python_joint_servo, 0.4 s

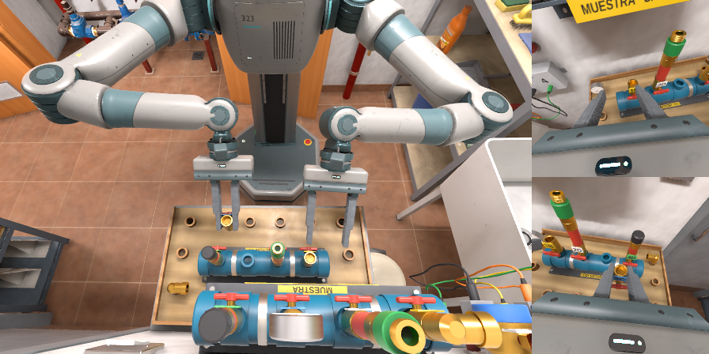R joints 100 29 -98 123 -133 86 96, 668 -79 170, 75 2 -66, 3 -100 0, 28. L joints 83 40 -77 124 -141 89 77, 695 156 179, 78 -3 -62, -4 -100 0, 69. Torso joints 686. Base. Camera 835 49 796, -43 -6 -90, -5 100 -4
right.servo_j([1.748, 0.510, -1.715, 2.150, -2.322, 1.501, 1.684])
right.gripper.move(0.028)
left.servo_j([1.443, 0.694, -1.342, 2.162, -2.460, 1.558, 1.340])
left.gripper.move(0.069)
torso.move(0.686)
base.move(0.000, 0.000, 0.000)

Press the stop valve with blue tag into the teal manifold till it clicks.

right.servo_j([1.734, 0.377, -1.703, 1.869, -2.306, 1.401, 1.575])
right.gripper.move(0.000)
left.servo_j([1.387, 0.816, -1.361, 2.006, -2.500, 1.366, 1.249])
